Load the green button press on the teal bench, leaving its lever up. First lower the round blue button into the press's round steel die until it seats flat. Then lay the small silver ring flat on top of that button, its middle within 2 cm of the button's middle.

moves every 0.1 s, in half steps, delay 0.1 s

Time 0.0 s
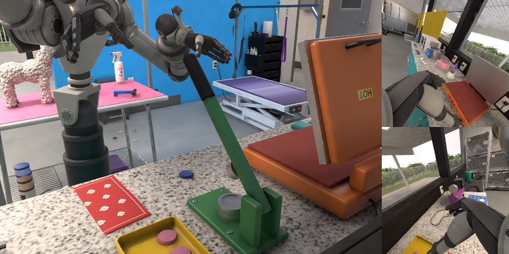C521 R462519388549563440422500437081t513490603i518589604m503590605r489590602l476588586e398472388 L517537481528546416407491464081t513510603i518411604m503411605r489410602l476412586e487565571

hold
Rm500499500
Ri498500500m500484499r500491501l500498501
Ri496500500m500463488r500464495l502480506
Ri496500500m501452468r502446473l505455497
Ri497500500m502463463r502455456l506448474
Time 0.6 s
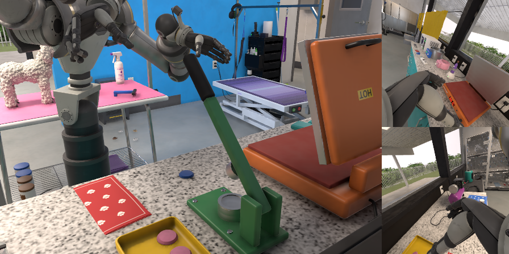C521 R462519388549563440422500437074t513490603i515589604m503563600r489567602l477577590e398472388 L517537481528546416407491464081t513510603i518411604m503411605r489410602l476412586e487565571

Rm502483472l504465460
Rr501496480
Rm500498494l500499486
Rm500500496r500501495l500501495
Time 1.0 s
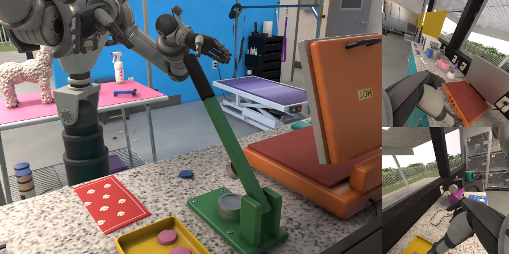C521 R462519388549563440422500437061t513489603i513589604m505537566r492533560l482532553e398472388 L517537481528546416407491464081t513510603i518411604m503411605r489410602l476412586e487565571

R506516490507496498500t500503501i500497501e491502501 L504500517500502500500
R518540475517492496500t500507501i500493501e482506497 L510500540500508500500
R523562462524488494500t500509499i500490498e475506499 L517500567500514500500
R525578452526484493500t500511494i500490493e471512497 L523502586500522500500
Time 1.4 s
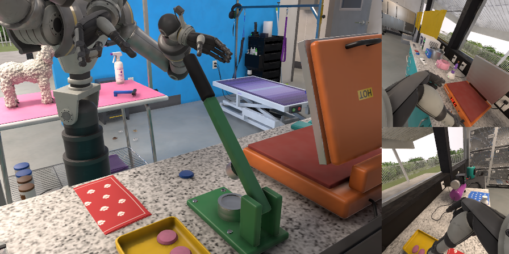C521 R464525384552567447425507435054t513494604i513584605m505537563r492534555l482533550e396472388 L518537487524546415406491468081t513510603i518411604m503411605r489410602l476412586e486564577

R521588450524484494500t500511489i500490489e475532488 L527502598500528500500
R515594454519484496500t500510488e482548480 L527500603500530500500
R510600468511486498500t500504494i500496494 L526498600500530500500
R508602486506488502500t500503496 L524498595500528500500
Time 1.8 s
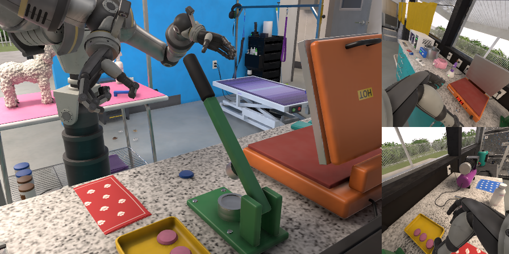C521 R469545375560572465433520428034t513508594i513571595m505537563r492534555l482533550e391478385 L523537508507547412401491488081t513510603i518411604m503411605r489410602l476412586e475555606

R509592505502490505500t500508499i500492498m500500498r500500499l500500499 L519498578500522500500
R511570521498492506500t500501498i500499498m500500499r500499500l501500500 L516498553499514502500
R509554527495492507500t500505499i500495499r500500499l501500500 L511500538499510502500
R509548531495492507500t500497499i500503499m500500501r500500501e548520493 L510500534498508499500
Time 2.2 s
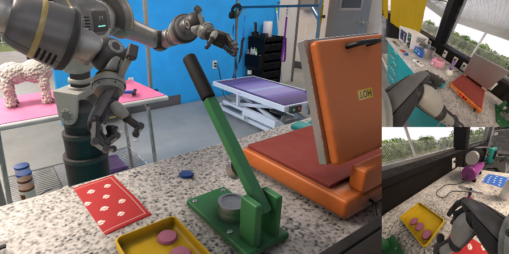C521 R471562377560574469438518424027t513512591i513567592m505537562r492534555l482533550e395493380 L526537523494546412400491502081t513510603i518411604m503410605r489410602l476412586e464539624

R515542544493490508500e588466504 L507500531498506499500
R522540560493486508500e621444519 L509502527500504500500
R525540569492482510500e629462526 L507502522500504500500
R527540579491476512500e629488532 Le495492507
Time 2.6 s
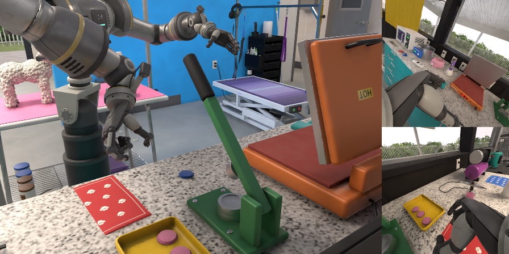C521 R474571387558576470444511418031t513510591i513569591m505537562r492534556l483533550e412490381 L528537529490546412401491506081t513510603i518411604m503410605r489410602l476412586e460533628

R528538588491470512500
R526536589493466512500
R522534581498466512500
R514536574499468513500e566526530
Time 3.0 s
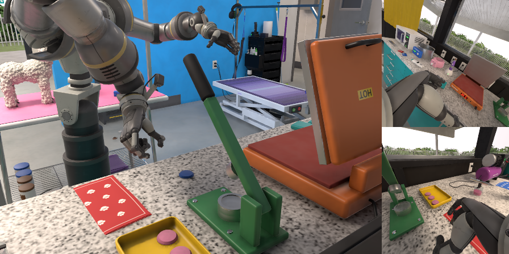C521 R480580406557579478463501407031t513510591i513569591m505537562r492534556l483533550e439490389 L528537530490546412401491507081t513510603i518411604m503410605r489410602l476412586e459532629

R509534566501470513500e549530523
R505530553502474511500e539522521 L500500500
R503524542503480510500
R501518530503486508500
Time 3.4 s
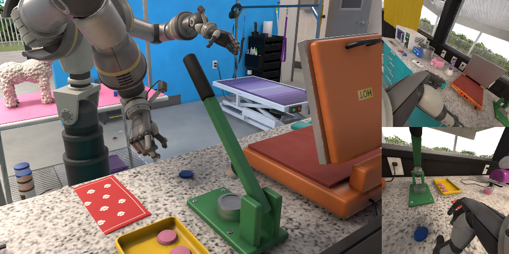C521 R482587420553584490483499401031t513510591i513569591m505537562r492534556l483533550e451495396 L528537530490546412401491507081t513510603i518411604m503410605r489410602l476412586e459532629

R500512517502492505500
R500506506
hold
hold
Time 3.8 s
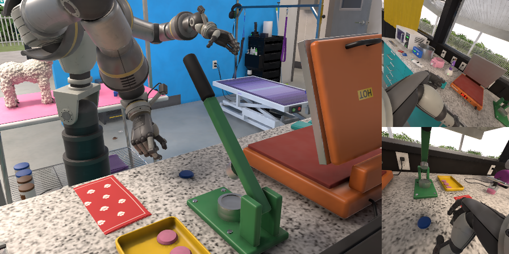C521 R482589423551586494488500401031t513510591i513569591m505537562r492534556l483533550e454496398 L528537530490546412401491507081t513510603i518411604m503410605r489410602l476412586e459532629

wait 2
R500498494501502498500
R499496487501506496500
R496494477502510494500e485490490
R494492470505512493500e478486490
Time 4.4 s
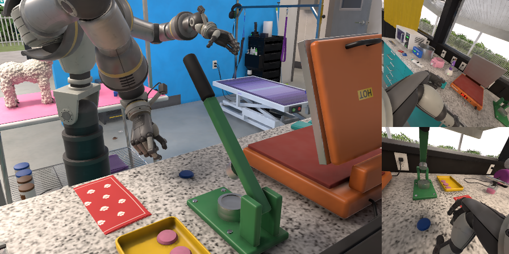C521 R482589422552585494486501401031t513510591i513569591m505537562r492534556l483533550e453496397 L528537530490546412401491507081t513510603i518411604m503410605r489410602l476412586e459532629

R495490464505514491500e469482481
R491488458506518490500e464484482
R488488453509522488500e454484476
R485488449509526487500e448484474
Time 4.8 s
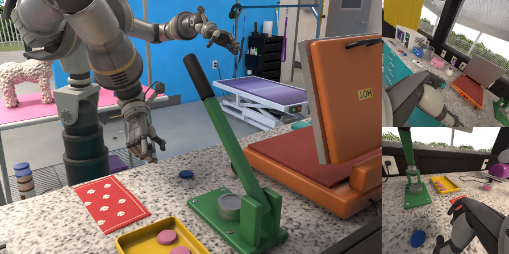C521 R481586414556582491476506403031t513510591i513569591m505537562r492534556l483533550e447492393 L528537530490546412401491507081t513510603i518411604m503410605r489410602l476412586e459532629

R480490445512528485500e440486473
R476490446513530482500e435486473
R471492448516532480500e429490473
R467496451518534481500e426498474
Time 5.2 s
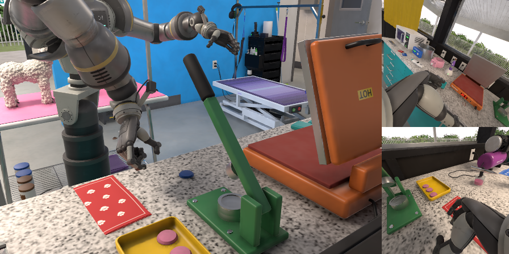C521 R477584402563576486458518411031t513510591i513569591m505537562r492534556l483533550e434489387 L528537530490546412401491507081t513510603i518411604m503410605r489410602l476412586e459532629

R466500455518534481500e421502476
R462502460519534479500e420510480
R460506465518534481500e421516482
R461508472517534485500e426524487
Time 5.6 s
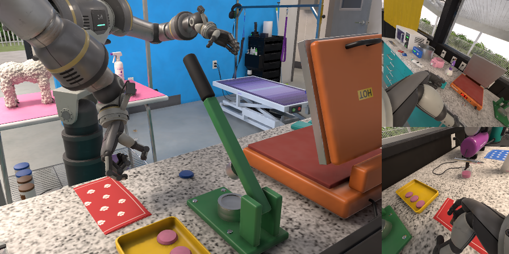C521 R469583392570569479441537428031t513510591i513569591m505537562r492534556l483533550e417489382 L528537530490546412401491507081t513510603i518411604m503410605r489410602l476412586e459532629

R461510479515532489500e430526488
R461514485512528492500e435534490
R461516489510526495500e438540493
R462520498511522500500e448544497
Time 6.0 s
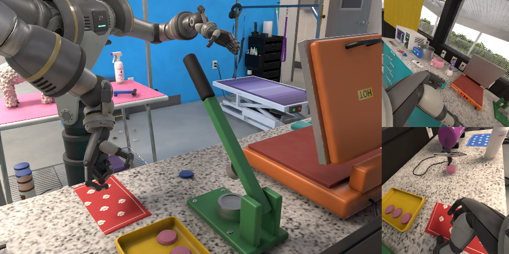C521 R461585387570565470431550448031t513510591i513569591m505537562r492534556l483533550e401495379 L528536530490546412401491507081t513510603i518411604m503410605r489410602l476412586e459532629

R467522507509518504500e456544498
R471524515511516504500e466548500
R475528525513514505500e472556500 Le500498500
R484528535512510507500e481562499
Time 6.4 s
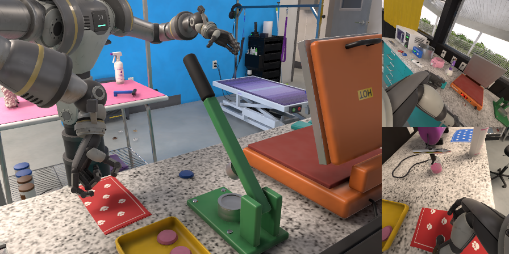C521 R454590388564568466424553463031t513510591i513569591m505537562r492534556l483533550e392505379 L528536530490546412401491507081t513510603i518411604m503410605r489410602l476412586e459532629

R498530544514506508500
R504526551515502506500e499562504
R507524559515498506500e511562504
R515522561514494508500e525556503
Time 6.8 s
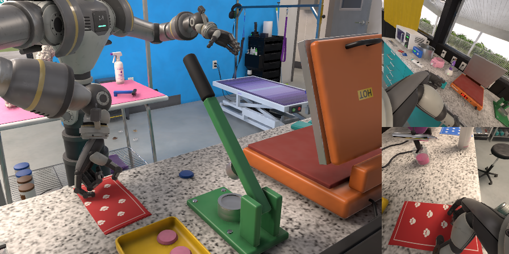C521 R452597397559575470420553473031t513510591i513569591m505537562r492534556l483533550e389518379 L528537530490546412401491507081t513510603i518411604m503410605r489410602l476412586e459532629

R525522568514490508500i498502501e537556504
R528522571514486508500e545556506
R530520572515484506500i496505502e551548507
R533518571511482504500i495506502e557540507
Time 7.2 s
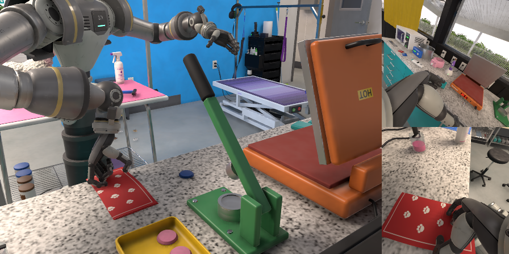C521 R456599411555581481418549471029t513510591i516565590m505537562r492534556l483533550e396529380 L528537530490546412401491507081t513510603i518411604m503410605r489410602l476412586e459532629

R534514567507478503500i495507503e563532509
R534510562506476502500i494508503e565522510
R532502555504476501500i495508503e564514512
R533496547499476502500i495508503e567504511
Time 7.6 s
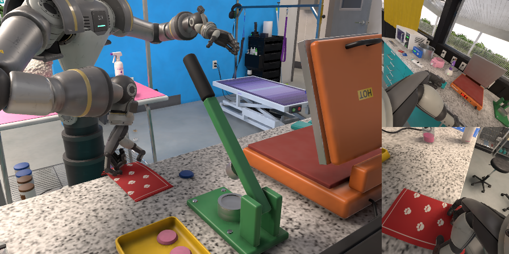C521 R462599425552585493421545459030t513510591i514567590m505537562r492534556l483533550e410536382 L528537530490546412401491507081t513510603i518411604m503410605r489410602l476412586e459532629

R529490541495474502500e568496511
R526484532490474503500e566486512
R521478523488476504500i498499499e561478513
R520476516485478505500i500495498e560472512
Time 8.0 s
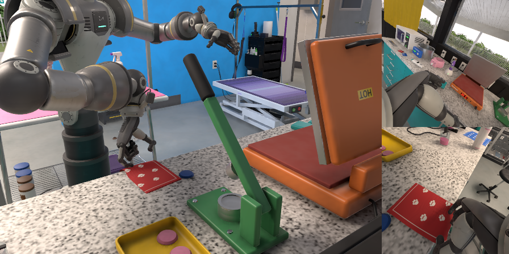C521 R468596434550587499429540443034t513510591i512575594m505537562r492534556l483533550e425535384 L528537530490546412401491507081t513510603i518411604m503410605r489410602l476412586e459532629

R519474512483478504500i501495498e557468513
R519474505481478504500e554464514
R516474502481480504500e550462515
R514472497481484505500i500499500e544462515
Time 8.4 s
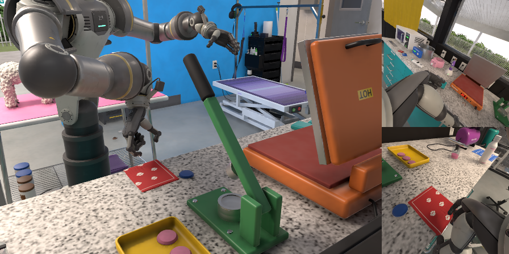C521 R472591437547588496439530427031t513510591i513570592m505537562r492534556l483533550e438528387 L528537530490546412401491507081t513510603i518411604m503410605r489410602l476412586e459532629

R513472494480486503500e539462515
R512474492480486503500e535462516
R512474490481488504500e529464513
R511476489482490502500e525466514
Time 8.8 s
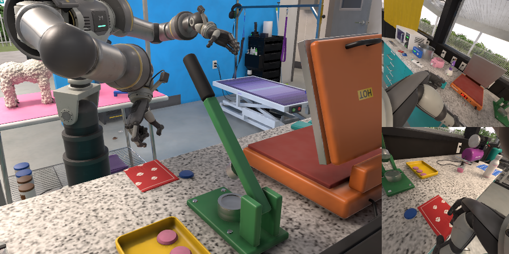C521 R475585435546588489447517417031t513510591i513569592m505537562r492534556l483533550e446520391 L528536530490546412401491507081t513510603i518411604m503410605r489410602l476412586e459532629

R508478490485492501500e522468515
R508480490487494501500e517472511
R507484492487494501500e515478510
R505486491489496500500e512482509
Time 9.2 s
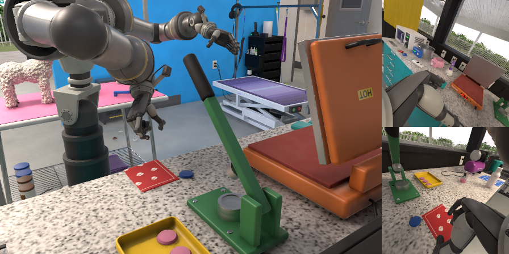C521 R477580433546587481453506412031t513510591i513569592m505537562r492534556l483533550e451513393 L528537530490546412401491507081t513510603i518411604m503410605r489410602l476412586e459532629

R502490494493498502500e509486505
R501494496496498500500e505490504
R503496499
hold
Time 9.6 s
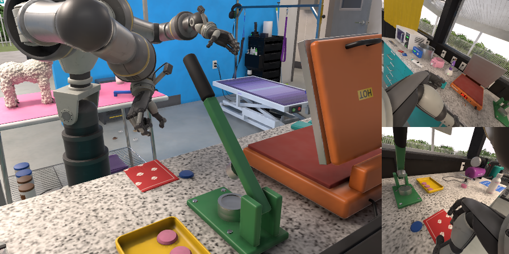C521 R478577431546586477455500411031t513510591i513569592m505537562r492534556l483533550e453510395 L528537530490546412401491507081t513510603i518411604m503410605r489410602l476412586e459532629

R500500500
hold
hold
R509518493
R520538488
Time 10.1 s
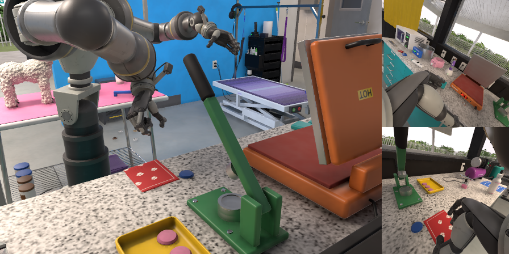C521 R478577431546586477455500411031t513510591i513569592m505537562r492534556l483533550e453510395 L528537530490546412401491507081t513510603i518411604m503410605r489410602l476412586e459532629

R525548486499500502500
R525546486
R520538488
R514528491
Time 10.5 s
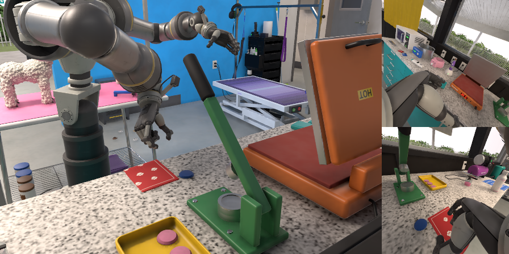C521 R482586428545586477455500411031t513510591i513569592m505537562r492534556l483533550e454514396 L528537530490546412401491507081t513510603i518411604m503410605r489410602l476412586e459532629

R508516495
R503506499
hold
hold
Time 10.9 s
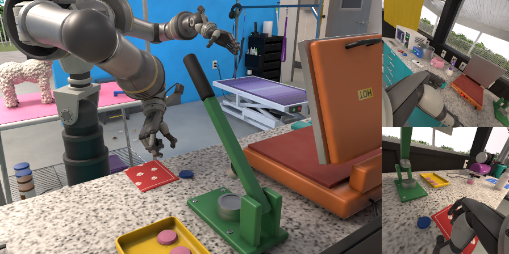C521 R484590427546586477455500411031t513510591i513569592m505537562r492534556l483533550e454515396 L528537530490546412401491507081t513510603i518411604m503410605r489410602l476412586e459532629

R516510487
R531520475
R535526471
R533528474
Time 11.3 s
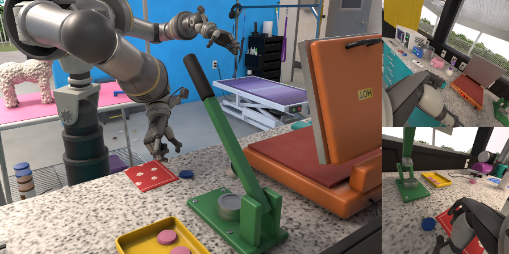C521 R489593424546586477455500411031t513510591i513569592m505537562r492534556l483533550e454516396 L528537530490546412401491507081t513510603i518411604m503410605r489410602l476412586e459532629

R528528478
R522526483
R516526487
R512522490
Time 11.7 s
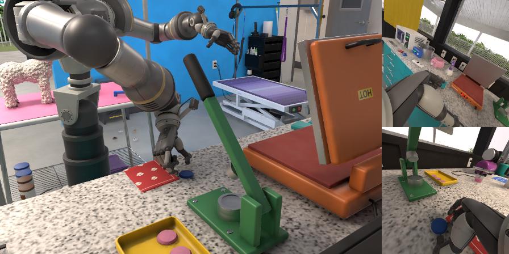C521 R494599419545586477455500411031t513510591i513569592m505537562r492534556l483533550e454518396 L528537530490546412401491507081t513510603i518411604m503410605r489410602l476412586e459532629

R509518493
R506514496
hold
R501508498
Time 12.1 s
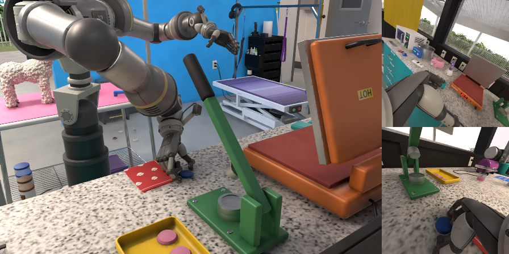C521 R496601418546586477455500411031t513510591i513569591m505537562r492534556l483533550e455519397 L528536530490546412401491507081t513510603i518411604m503410605r489410602l476412586e459532629

Rt499499500
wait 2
R501506498t499502500i500498500
R501504498t500505500i501495500
hold
R501502498t500506500i501495501
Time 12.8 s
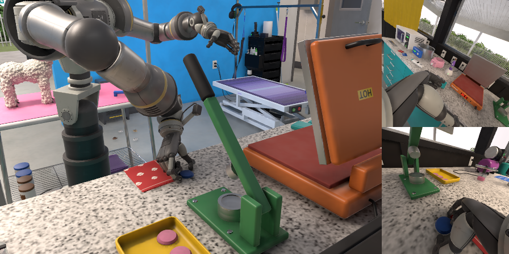C521 R496602418546586477455500411028t514511591i513567591m505537562r492534556l483533550e454519397 L528537530490546412401491507081t513510603i518411604m503410605r489410602l476412586e459532629

R500502500i500495501
Ri500495500
Rt499499500i499499500
R500500500t499501499i500496499m500500499r500500499
R500494500t500505499i501493498m500500497r500500497l500500498
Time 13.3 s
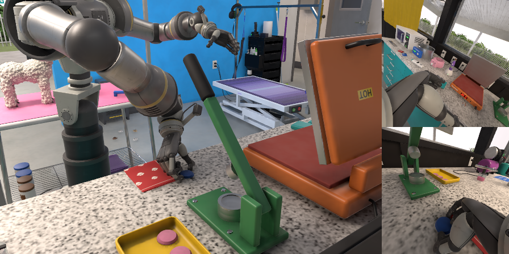C521 R496602418546586477455500411022t514515591i514562592m505537562r492534556l483533550e455519397 L528537530490546412401491507081t513510603i518411604m503410605r489410602l476412586e459532629

R501484498t500508498i501491497
R502472494t501505499i501494498m500500497
R503466486500498500500t500503499i500497499m500500497r500500498l500500498
R506464472500496500500r500500498e480468484
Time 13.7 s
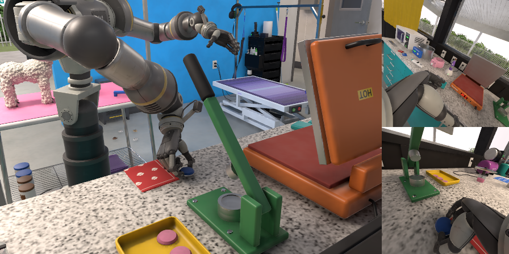C521 R496598417545586477455500411021t513515590i514561591m505537560r492534553l482533548e454518396 L528537530490546412401491507081t513510603i518411604m503410605r489410602l476412586e459532629

R511466459498496499500m500500497r500500498l500500498
R515470444499494497500i501495499r500500498l500501498
R519476428501492498500e445488466
R521482418500490500500e438500466
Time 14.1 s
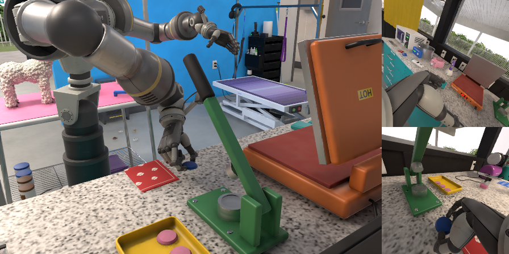C521 R499591409547585478458500409021t513516590i514562591m505537556r492534551l482533546e448511391 L528537530490546412401491507081t513510603i518411604m503410605r489410602l476412586e459532629

R524488415498490499500e441508469
R526492422499492497500r500501499e453512478
R526496433500494500500
R526498450500496500500
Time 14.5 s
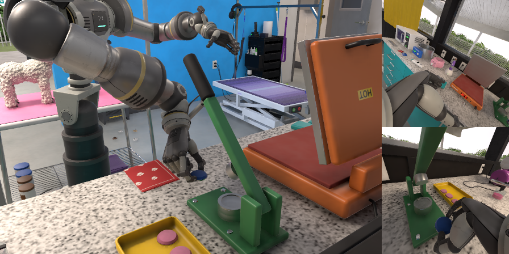C521 R504588392549585481464500407021t513516591i514562592m505537556r492534550l482534545e435512385 L528537530490546412401491507081t513510603i518411604m503410605r489410602l476412586e459532629

R522500466
R513502483
R506500496
hold
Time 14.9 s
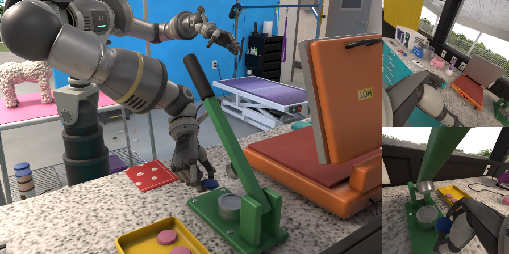C521 R508588384549585482466500406021t513516591i514562592m505537556r492535549l482534545e434512384 L528537530490546412401491507081t513510603i518411604m503410605r489410602l476412586e459532629

R500500500
R501502498
R511502489
R521502480
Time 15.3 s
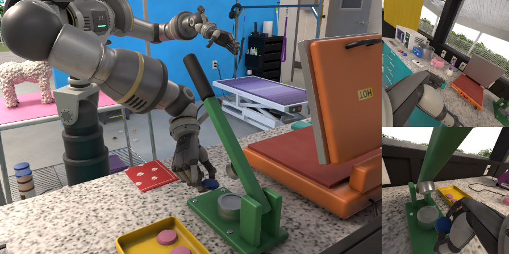C521 R509588383549585482466500406021t513516591i514562592m505537556r492535549l482534545e434512384 L528537530490546412401491507081t513510603i518411604m503410605r489410602l476412586e459532629

R526502478
R523502479
R522502481
R520504482
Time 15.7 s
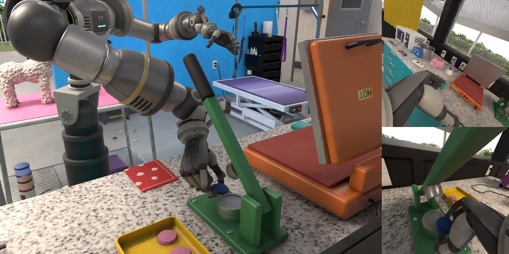C521 R514588379549585482466500406021t513516591i514562592m505537556r492535549l482534545e437513385 L528537530490546412401491507081t513510603i518411604m503410605r489410602l476412586e459532629

R517506483
R515506484
R511506489
R509506493
